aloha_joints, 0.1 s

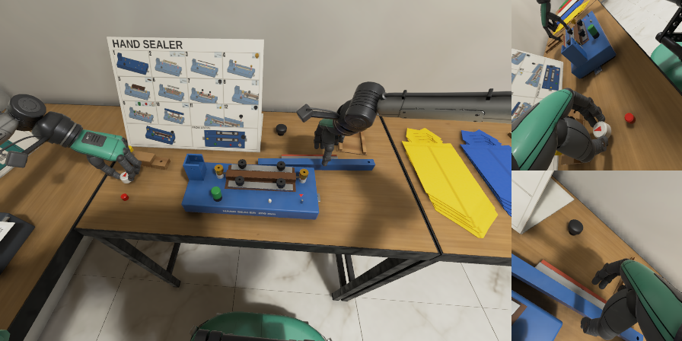R joints 105 40 -116 96 64 -52 66, 572 -141 50, -14 -1 -99, 99 5 -14, 55, tips 15 12 124, 24 82 125, 7 82 125, -10 40 66, -22 40 59. L joints 37 66 -30 81 106 -80 -82, 469 388 38, 0 1 -100, -16 99 1, 20, tips 14 -28 124, 24 -64 125, 6 -64 125, -10 -40 60, -21 -40 55. Torso joints 213. Base. Head 4 43. Camera 151 6 495, 61 6 -79, 8 -100 -1
[0.643, 1.156, -0.525, 1.412, 1.844, -1.393, -1.433, 0.21, 0.014, -0.028, 0.124, 0.024, -0.064, 0.125, 0.006, -0.064, 0.125, -0.010, -0.040, 0.060, -0.021, -0.040, 0.055, 1.841, 0.705, -2.027, 1.682, 1.113, -0.909, 1.157, 0.58, 0.015, 0.012, 0.124, 0.024, 0.082, 0.125, 0.007, 0.082, 0.125, -0.010, 0.040, 0.066, -0.022, 0.040, 0.059, 0.213, 0.000, 0.000, 0.000, 0.077, 0.746]

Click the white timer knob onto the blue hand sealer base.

[0.646, 1.158, -0.523, 1.415, 1.845, -1.398, -1.429, 0.06, 0.016, -0.044, 0.120, 0.023, -0.054, 0.122, 0.006, -0.056, 0.122, -0.010, -0.041, 0.057, -0.021, -0.041, 0.053, 1.841, 0.705, -2.027, 1.682, 1.112, -0.909, 1.157, 0.58, 0.015, 0.012, 0.124, 0.024, 0.082, 0.125, 0.007, 0.083, 0.125, -0.010, 0.040, 0.066, -0.021, 0.040, 0.059, 0.213, 0.000, 0.000, 0.000, 0.077, 0.745]
